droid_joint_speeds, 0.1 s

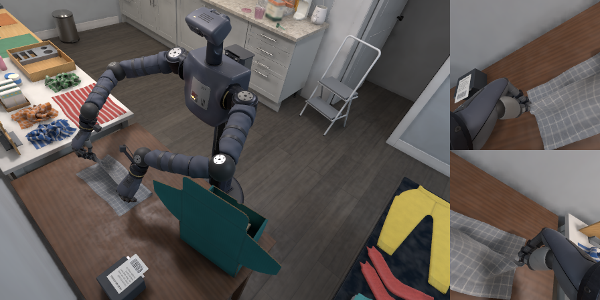R joints 66 45 -76 91 58 -65 53, 603 -203 81, -17 14 -97, 98 -2 -18, 0, tips 15 46 124, 22 51 126, 5 51 125, -13 47 122, -28 49 110. L joints 84 34 -101 97 57 -65 86, 574 101 87, -16 -16 -97, -97 -16 18, 0, tips 14 -46 124, 21 -53 126, 4 -48 126, -12 -47 122, -28 -49 109. Torso joints 703. Base. Camera 810 781 1057, -54 -45 -71, -72 69 11

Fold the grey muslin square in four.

[-0.02, -0.22, -0.03, -0.37, -0.05, 0.04, -0.05, 0.99, 0.000, 0.000, 0.000, 0.000, 0.000, 0.000, 0.000, 0.000, 0.000, 0.000, 0.000, 0.000, 0.000, 0.000, 0.000, -0.10, -0.18, -0.01, -0.43, 0.08, 0.06, -0.17, 1.00, 0.000, 0.000, 0.000, 0.000, 0.000, 0.000, 0.000, 0.000, 0.000, 0.000, 0.000, 0.000, 0.000, 0.000, 0.000, 0.000, 0.000, 0.000, 0.00]
